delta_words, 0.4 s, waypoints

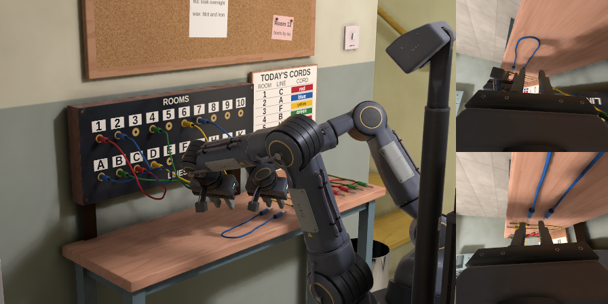R 133 579 1749, 27 70 66, -93 0 38, 27. L -10 535 1614, 27 71 65, -93 1 38, 28. Base. Camera 630, 0 24 97, 100 0 0

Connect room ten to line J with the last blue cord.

R right 6 down 33 away 12 tipaway 0 open 1 L right 0
